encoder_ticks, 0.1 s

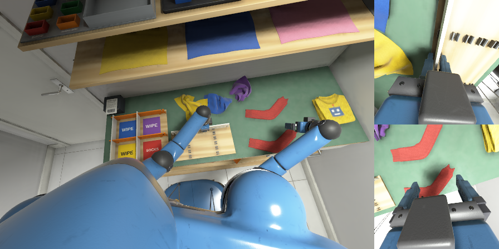R joints 62 18 102 20 -103 -44, 384 -621 184, 42 -7 -91, -17 -98 0, 94. L joints -42 36 50 0 -86 -48, 495 -159 38, 0 0 -100, -100 0 0, 20. Torso joints 706. Base. Camera 112 -122 1044, 39 6 -92, -10 -99 -11
2749,2257,3209,2275,873,1547,94,1570,2461,2616,2048,1069,1504,20,706,0,0,2048

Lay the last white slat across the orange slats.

2749,2257,3209,2275,873,1547,94,1570,2461,2616,2048,1069,1504,0,706,0,0,2048
